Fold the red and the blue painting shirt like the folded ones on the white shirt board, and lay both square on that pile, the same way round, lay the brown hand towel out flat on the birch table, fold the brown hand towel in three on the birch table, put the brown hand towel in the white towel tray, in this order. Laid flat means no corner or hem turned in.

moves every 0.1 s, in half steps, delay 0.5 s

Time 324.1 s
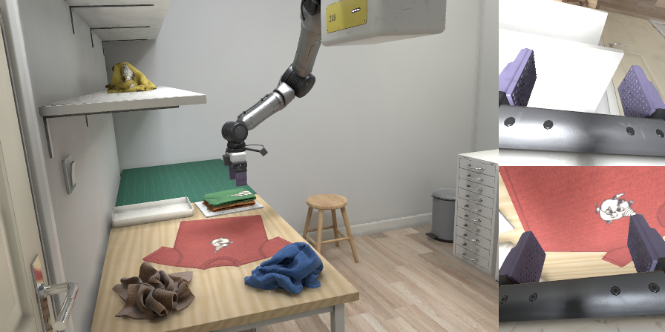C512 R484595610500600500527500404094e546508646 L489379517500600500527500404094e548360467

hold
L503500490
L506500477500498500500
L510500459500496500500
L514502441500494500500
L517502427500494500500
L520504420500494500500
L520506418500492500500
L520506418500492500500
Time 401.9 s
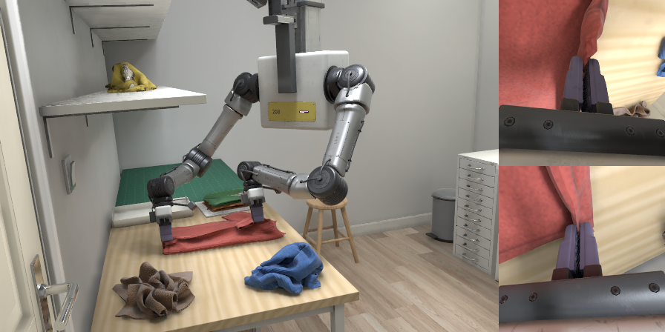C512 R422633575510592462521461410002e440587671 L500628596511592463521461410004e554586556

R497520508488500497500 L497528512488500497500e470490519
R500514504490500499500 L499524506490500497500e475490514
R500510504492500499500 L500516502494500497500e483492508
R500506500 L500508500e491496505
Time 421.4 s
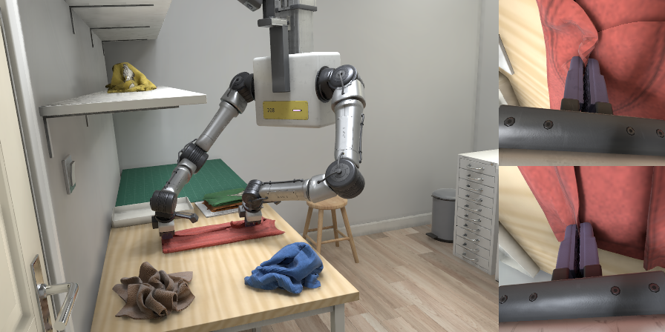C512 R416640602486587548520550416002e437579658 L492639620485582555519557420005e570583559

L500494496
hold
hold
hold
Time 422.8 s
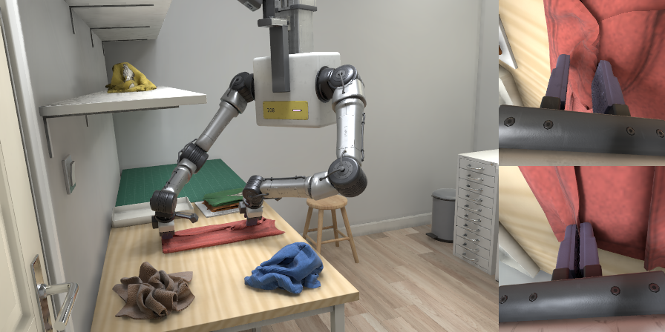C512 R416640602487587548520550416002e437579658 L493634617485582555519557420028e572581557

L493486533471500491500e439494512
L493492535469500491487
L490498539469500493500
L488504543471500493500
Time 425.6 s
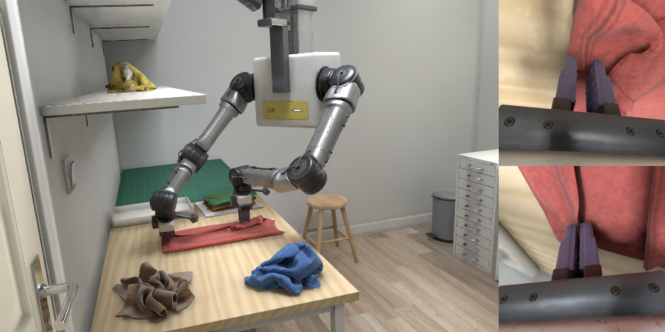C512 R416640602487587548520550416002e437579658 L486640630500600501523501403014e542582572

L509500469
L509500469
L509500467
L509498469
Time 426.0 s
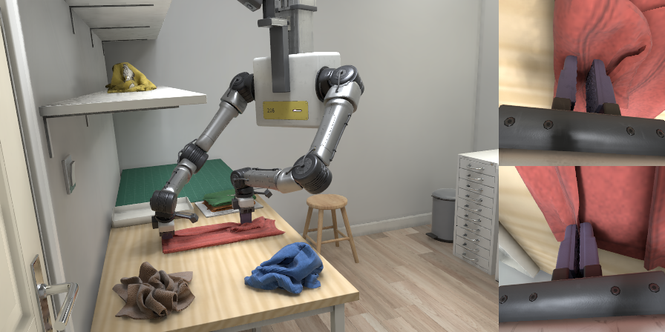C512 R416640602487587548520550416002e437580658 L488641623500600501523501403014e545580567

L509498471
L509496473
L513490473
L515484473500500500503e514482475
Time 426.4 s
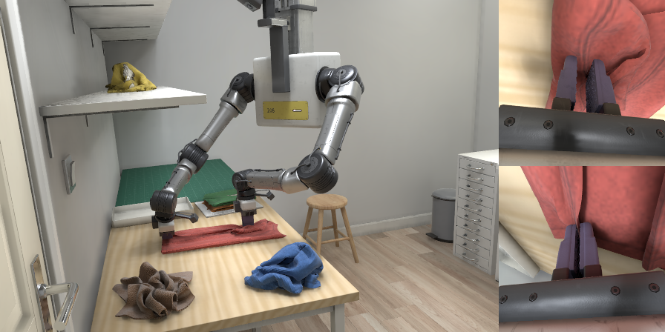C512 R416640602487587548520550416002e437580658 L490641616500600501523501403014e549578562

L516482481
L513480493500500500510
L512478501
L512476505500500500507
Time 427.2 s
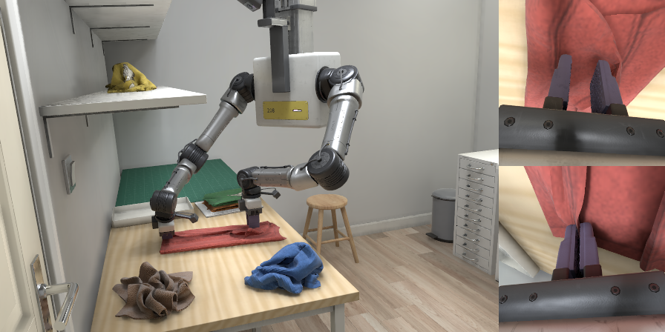C512 R416640602487587548520550416002e437580658 L496636606500600501523501403024e556574554

L509480511
L507486509
hold
L502498502500500500503
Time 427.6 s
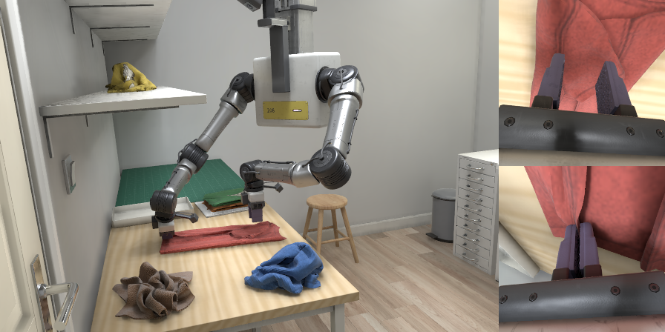C512 R416640602487587548520550416002e437579658 L498630608500600501523501403038e557572552

hold
hold
hold
hold
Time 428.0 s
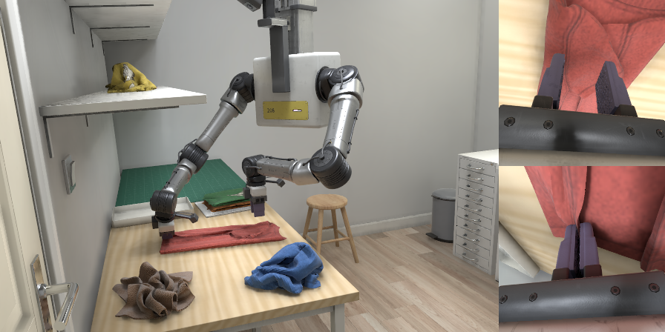C512 R416640602487587548520550416002e437580658 L500626610500600501523501403038e558572552

hold
R500498500500500500510
R500496498500500500508
R500494498
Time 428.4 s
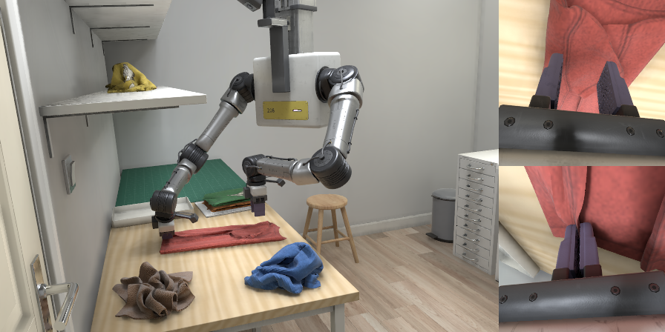C512 R416640602487587548520550416002e437580658 L500626610500600501523501403041e558572552

R500494498500500500517
R500494498
R500494498500500500518
R500494496
R500494496
hold
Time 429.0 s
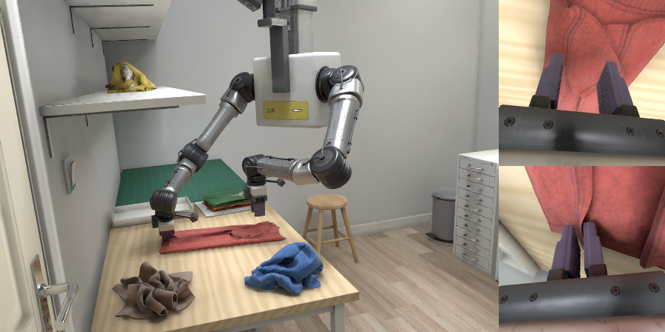C512 R416639602487587548520550416012e437579658 L500626610500600501523501403041e558572552

hold
hold
hold
hold
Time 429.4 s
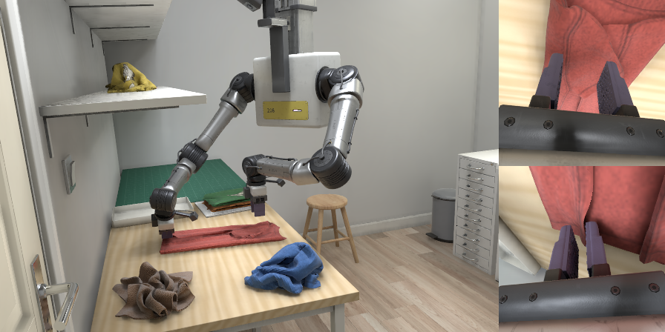C512 R416638602487587548520550416017e437579658 L500626610500600501523501403041e558572552

R503490492
R506478482500500500505
R507468475
R507466475500498498507
R506472484494490495500
R503478494491480491500
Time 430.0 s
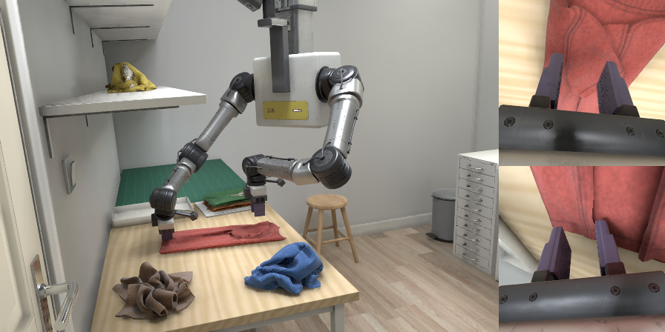C512 R416638601487587548520550416030e437579657 L500626610500600501523501403041e558572552

R502484500489476489500
R504484500487476489500
R510486499485476488500
R512488501487474489503e481498532
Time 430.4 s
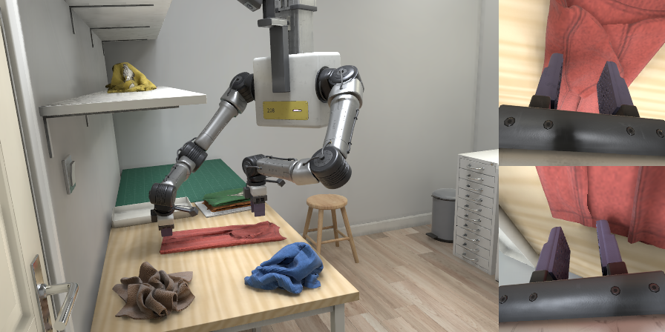C512 R417632597487587548521550416037e437577654 L500626610500600501523501403041e558572552

R512488503487474489500
R512488503487476491505
R516490506487476489500
R520492506487474489500
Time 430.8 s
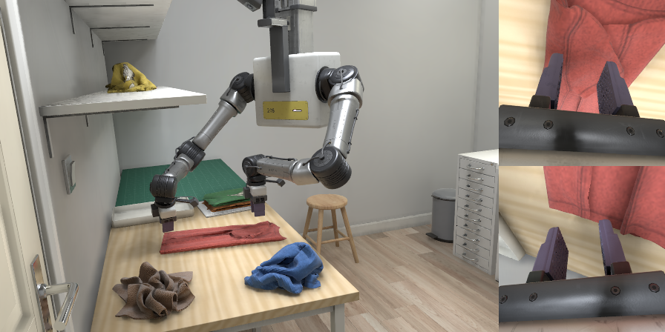C512 R418627596486592538538540417037e434577659 L500626610500600501523501403041e558572552

R521492510487474489500
R521494510487476489500
R523494512487476489500
R525496512487476489503
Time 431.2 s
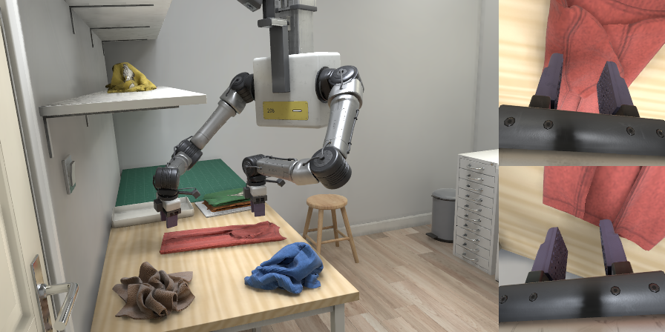C512 R421625596487596525557528422042e430577666 L500626610500600501523501403041e558572552

R525498512487476491500
R523500514489480491500
R517498512493484493500
R511500509494488495500
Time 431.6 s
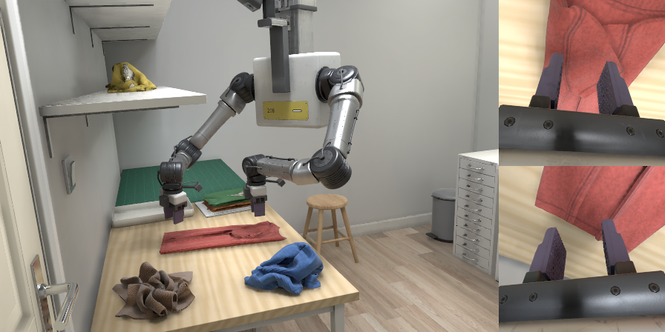C512 R426623598492599513573515433042e428578674 L500626610500600501523501403041e558572552

R508500505
hold
hold
hold
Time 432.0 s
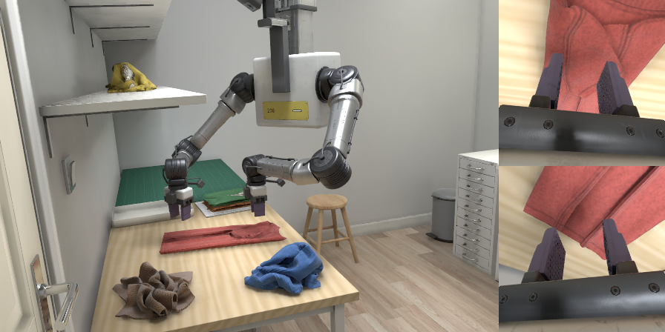C512 R431622601498600503584503446045e427579681 L500626610500600501523501403041e558572552

hold
B501500499
B502503493
B505508482
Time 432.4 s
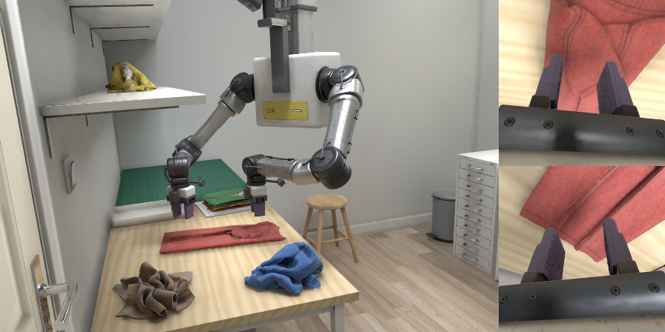C512 R433622602500600500587500450045e427579684 L500626610500600501523501403041e558572552

B510513468
B513518456
B514523446
B516527437
B516529431
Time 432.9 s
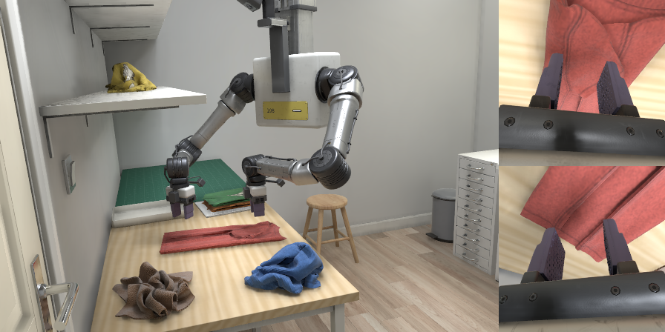C512 R432622603500600500586500450045e427579684 L500626610500600501522501403041e557572551

B515532427
B513533426
B511532427
B509530430
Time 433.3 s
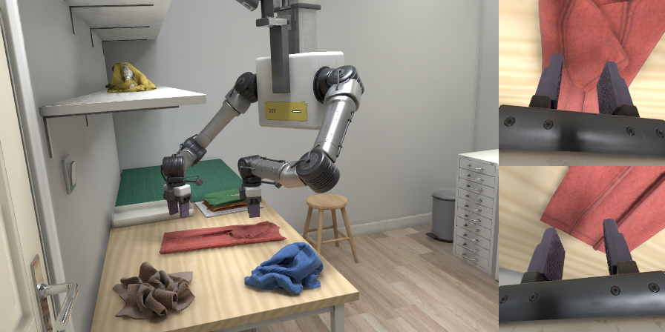C512 R428622609500600500579500439045e433579690 L496626607500600501510501400041e545572542

B506528436
B504524445
B502519455
B501514466
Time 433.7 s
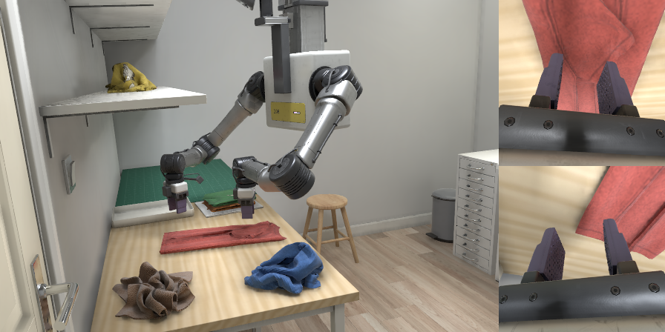C512 R425622621500600500564500423045e448579700 L491626605500600501488501401041e524572531

B501508479
B500503491
hold
hold
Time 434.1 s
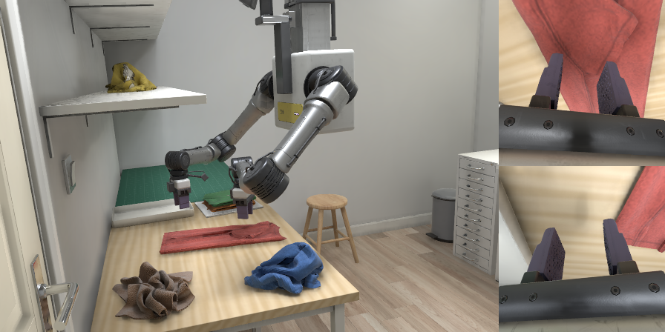C512 R427622634500600500548500412045e465579707 L489626605500600501469501405041e507572526

hold
hold
hold
R500500500
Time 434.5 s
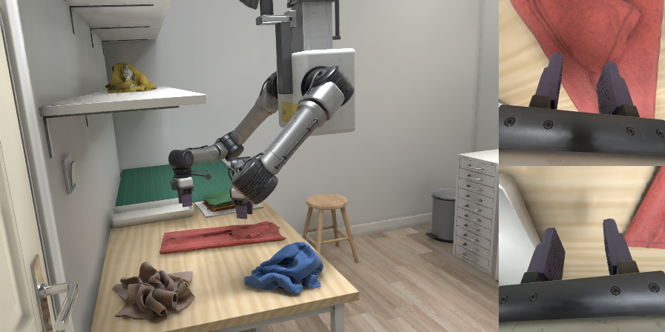C512 R429622639500600500541500409045e472579709 L488626606500600501462501408041e500572526

hold
hold
R512502499500496500500 L504500496500504500500
R524502496500490500500 L509500493500508500500
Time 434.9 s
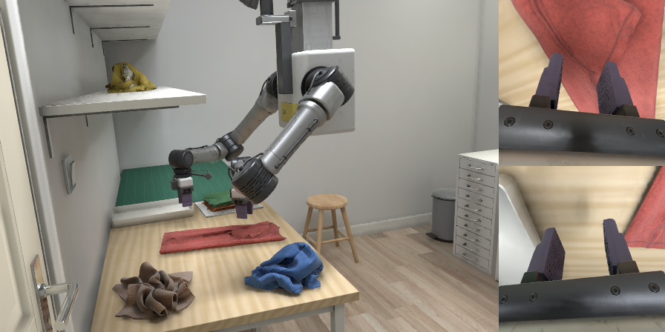C512 R429622639500600500541500409045e472579709 L488626606500600501462501408041e501572526

R539504494500482500500 L515502489500514500500
R549504491500478500500 L517502488500518500500
R557506490500474500500 L519502486500520500500
R561506488500472500500 L522502482500522500500
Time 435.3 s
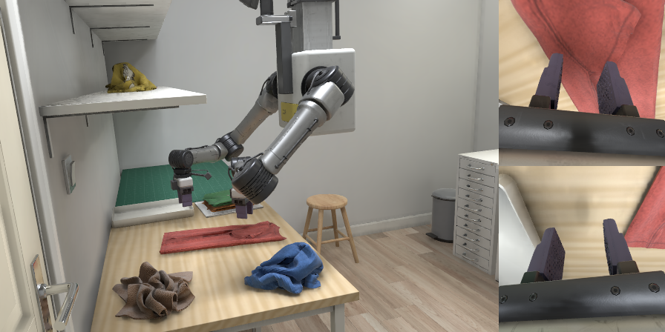C512 R429622639500600500542500409045e472579709 L488626606500600501462501408041e501572526

R563506488500470500500 L524502482500524500500
R563506490500470498500 L524502482500524500500
R563506490500472498500 L524504482500524500500
R565506488500472500500 L522504482500524500503
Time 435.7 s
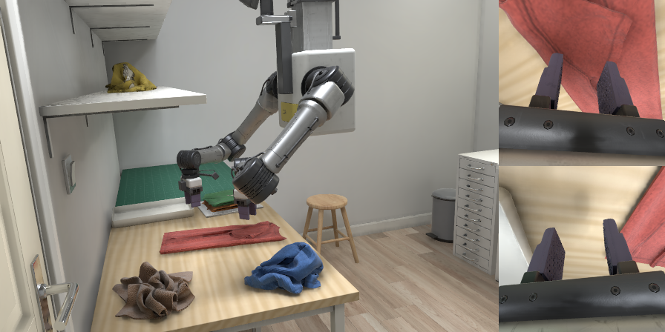C512 R438623638500600500554500416045e474580711 L492626604500600501451501413041e501571523

R565506488500470500500 L524502482498522500500
R563506490500470500500 L524502482498522500500
R563506490500470500500 L522502484500524500500
R563506488500470500500 L522502482500524500500
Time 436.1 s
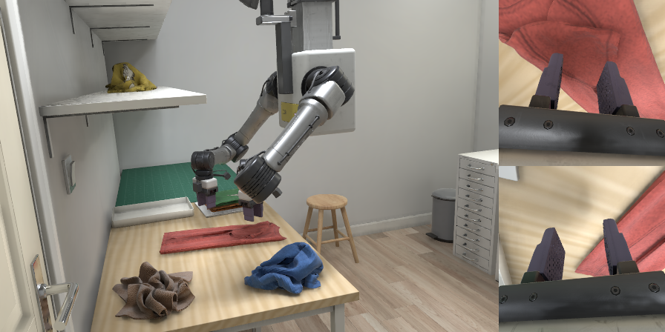C512 R452624635500600500572500430045e477581713 L497627600500600501436501423041e502569519

R564506486500472500500 L524502480500524500500e500484484
R563506488500472498500 L524504482500524500500
R563504488500470498500 L522502484500522500500
R565504488500470500500 L522502482500522500500
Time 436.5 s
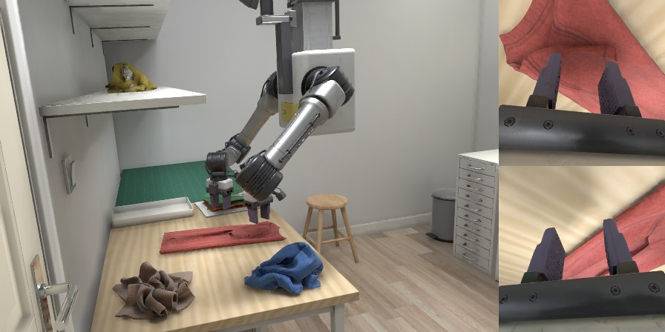C512 R466625633499600500585501448045e480583713 L502627596500600500424500436044e503568516

R565506488500472500500 L524504480500524500500
R563506488500472500500 L524502482500524500503
R563506488500470500500 L524502484500524500500
R563506490500470500500 L522502482500522500500
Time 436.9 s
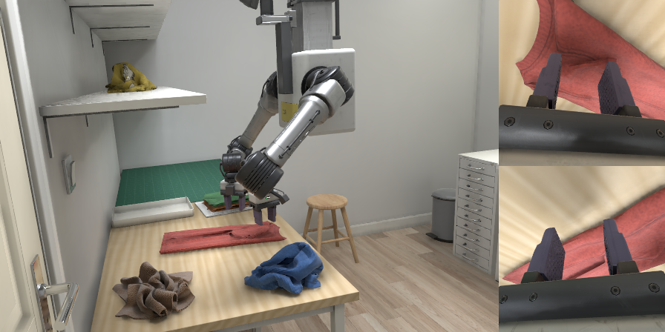C512 R480627630500600500595500469045e482585712 L507628592500600500413500451044e504565512

R559506490500474498500 L520502484500520500500
R551504491500476498500 L519502486498520500500
R539502494500482500500 L515502489498516500500
R529502495500488500500 L509502493500510500500
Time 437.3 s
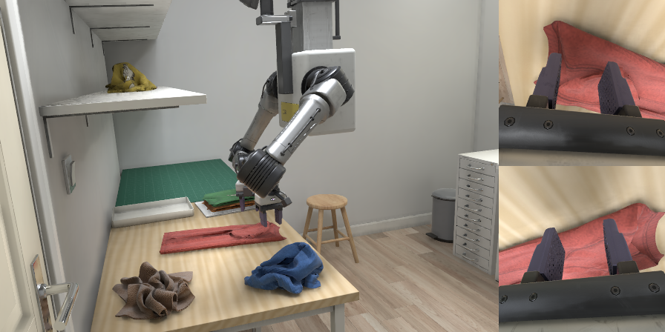C512 R495628627499600500600501491045e485588709 L512628588500600500406500467044e505563509

R514502497500494500500 L504500496
L502500498
L500500500500500500500
hold
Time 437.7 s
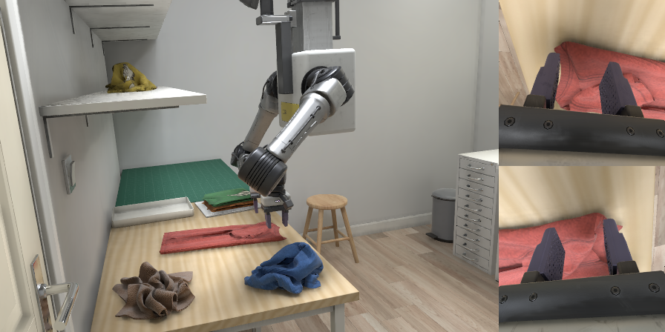C512 R507629625500600500599500510045e487591704 L517629585500600500402500482047e506561507

R502500500 L500500500
R504504496 L502504504
R507510493 L507510511
R511516489 L511516515
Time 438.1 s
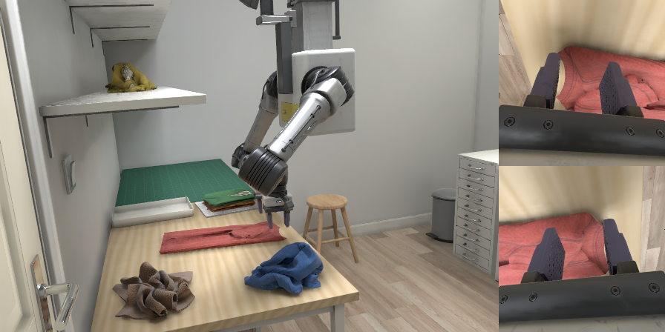C512 R510629625500600500599500514045e488592703 L517629584500600500401500485047e506561506

R513520485 L512520517
R509526487500498500500 L510524517
R505530490e501502492 L509530513
R505530492 L503530508
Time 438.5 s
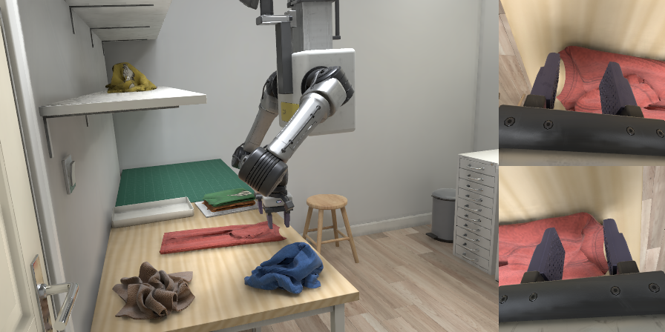C512 R510630624500600500599500514045e488593703 L518630585500600500401500485047e506561506

R503526494 L501528506
R500522498 L502522502e497506508
R500518500 L500516500
L498508500
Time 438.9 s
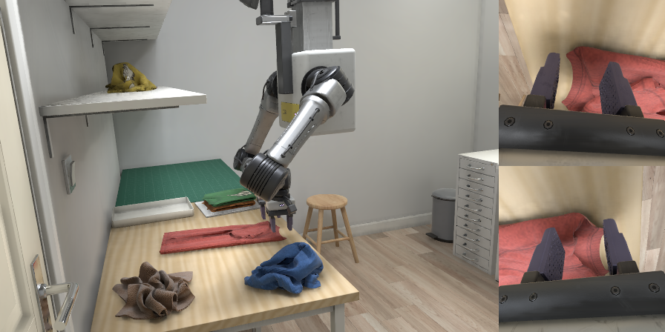C512 R512635622500600500599500515045e490594700 L520635588500600500401500485047e507566510

hold
R500500500
L500500500
hold
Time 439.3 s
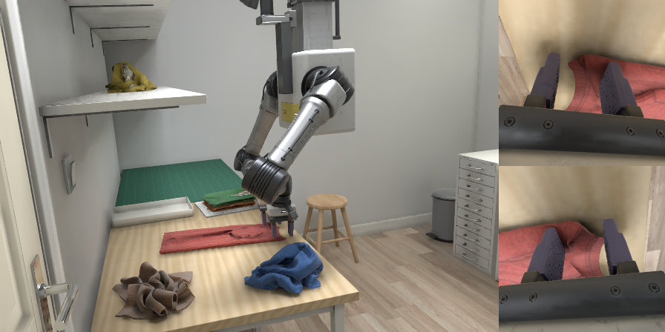C512 R513640621500600500599500515045e490595699 L521640589500600500401500485047e507569512

R500502500 L500502500
R500506500
R500508500 L500502500
R500506500 L500502500
R502506500 L500504500
R500506500500500500494 L500502500500500498494
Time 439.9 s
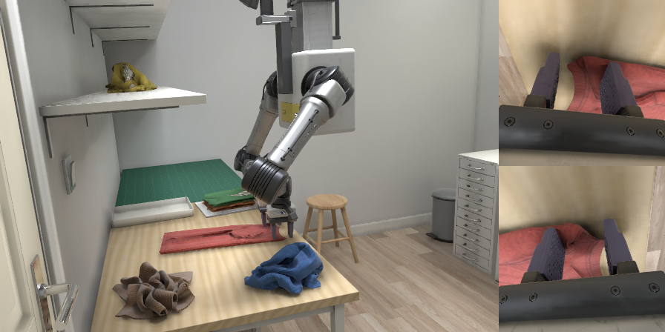C512 R513641621500600500599500515045e491595699 L521641589500600500401500485047e507569513

R498504500 L498500500
R496504500500500498490 L496500500500500500488
R494504499 L494500499
R496506500500500500491 L494500499500500500493
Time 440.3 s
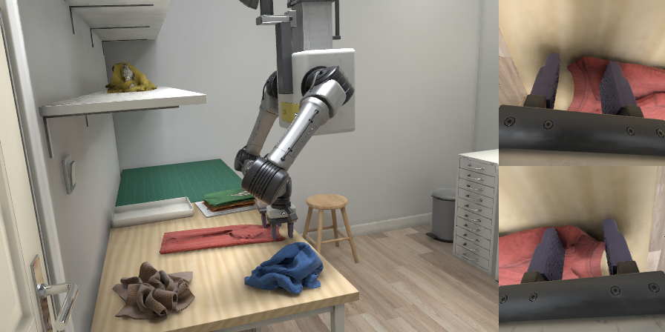C512 R513642621500600500599500515045e491595699 L521642589500600500401500485047e507569513

R496506500 L496502500
R496506502500500498495 L496502500500500500494
R496506502 L496502500
R496506500500500498493 L494502499500500500494
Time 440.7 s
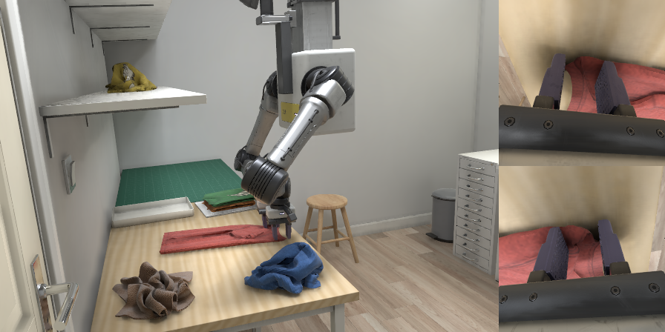C512 R512643620500600500599500515035e491595699 L520642589500600500401500485034e507569513

R494506499 L494502497
R494506501502500500494 L494502497500500500494
R492506499 L496502498
R494506499500500500496 L494502499500500500496
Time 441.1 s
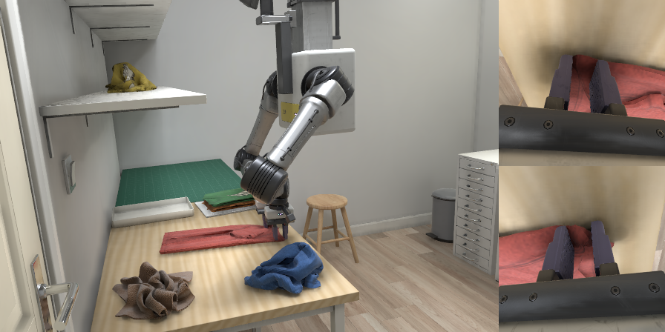C512 R511643620500600500599500515023e490595699 L519642589500600500401500485023e507569513

R492506501 L494504499
R492506501 L494502499500500500495
R492506499 L494502499
R490504499 L494504499
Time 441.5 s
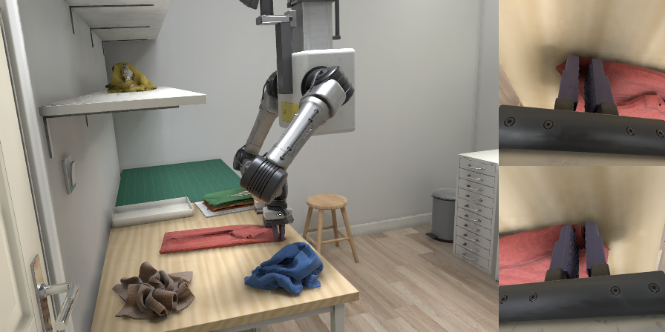C512 R510643620500600500599500515012e490595699 L517642589500600500401500485011e507568513

hold
R496506502
hold
hold
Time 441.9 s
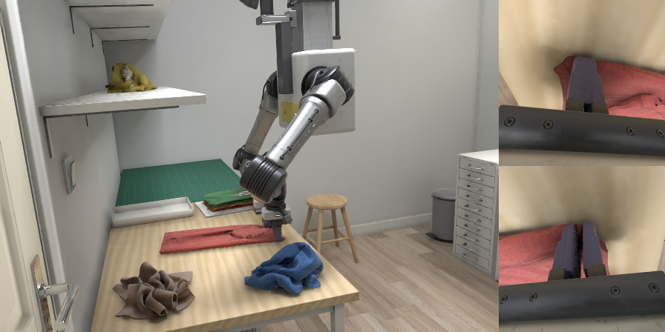C512 R509643620500600499599500515008e489594700 L516643588500600500401500485000e506568513

hold
R500504502502502500505 L500498500500500500510
R502502502502502500517 L502494500
R506500503 L504492500
R508498505500500500523 L504490502500500500518
R506496503 L506490501500500502500
R504494500500500502516 L506490501500500504517
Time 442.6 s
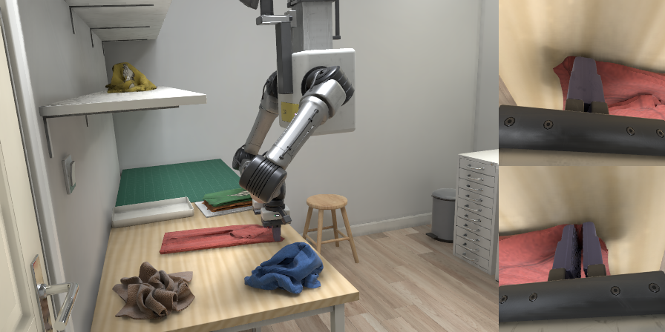C512 R508643620500600499599500515007e489594699 L516643588500600500401500485000e506567513

R506492499500500504500 L508490499500500504500
R508490501500500504506 L510490499500500504507
R508490501500500504500 L510494499500502504500
R508492501500500504500 L510496501500502504507
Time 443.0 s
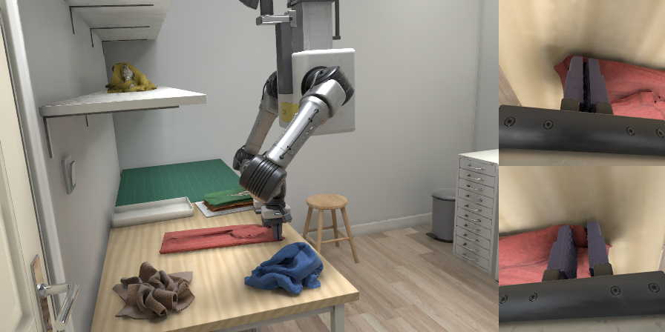C512 R509642620500600500599500515020e489594700 L516641588500600500401500485008e506567512

R506494501499500506500 L510496501500500504500
R506494501 L510498503497500506504
R508496501500500504500 L510502503497500506500
R506498501499500506503 L508504503499500506500
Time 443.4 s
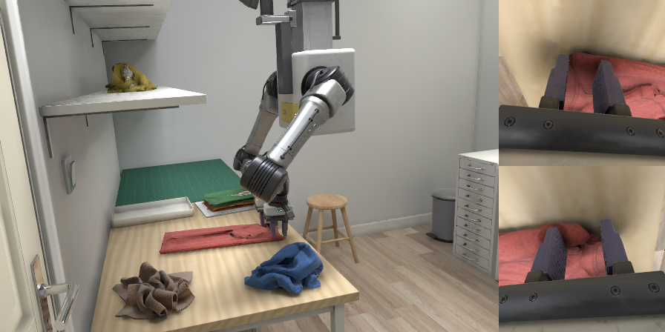C512 R511641620498600500599502515042e490595699 L518639588497600500401497485032e507567512

hold
L502500500
hold
R500500502500500500503
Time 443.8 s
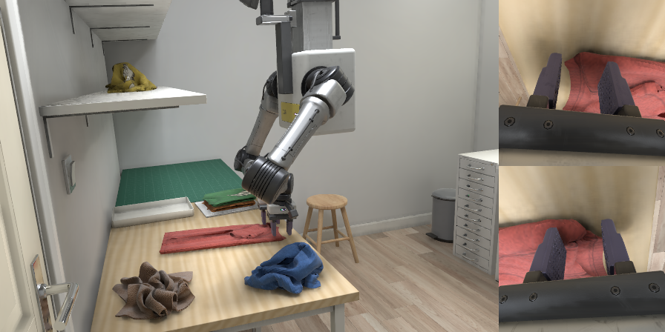C512 R512639620494600499599506515042e491595699 L520638589494600499401494486043e508569512

hold
hold
hold
R500504500 L498506500
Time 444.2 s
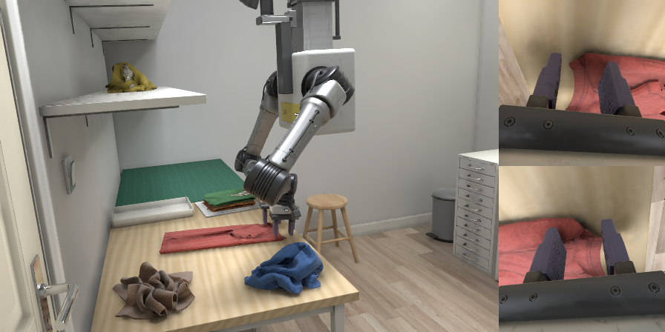C512 R513639620492600499599508515042e491596699 L521638589491600499401491486043e509570513

R498508500 L498510500
R498510498 L498510500
R498508498 L498508500500498500500
R498508498 L496510500
R498508500 L496510500
